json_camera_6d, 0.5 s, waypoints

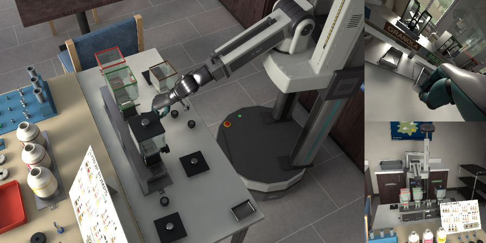R -105 -25 1582, -14 59 80, -99 0 -16, 0, tips 16 40 122, 24 53 121, 8 53 123, -8 29 64, -17 31 57. Base. Camera 1322, -1 -60 -80
{"arm": {"position": [-0.105, -0.025, 1.582], "rotation": [0.094, 0.807, -0.583, -0.986, -0.004, -0.164], "gripper": 0.000, "thumb": [0.016, 0.040, 0.122], "index": [0.024, 0.053, 0.121], "middle": [0.008, 0.053, 0.123], "ring": [-0.008, 0.029, 0.064], "little": [-0.017, 0.031, 0.057]}, "base": [0.000, 0.000, 0.000]}

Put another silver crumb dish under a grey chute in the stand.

{"arm": {"position": [-0.123, -0.023, 1.613], "rotation": [0.443, 0.725, -0.528, -0.885, 0.260, -0.386], "gripper": 0.000, "thumb": [0.017, 0.061, 0.113], "index": [0.022, 0.047, 0.119], "middle": [0.005, 0.040, 0.116], "ring": [-0.008, 0.029, 0.063], "little": [-0.016, 0.031, 0.058]}, "base": [0.000, 0.000, 0.000]}
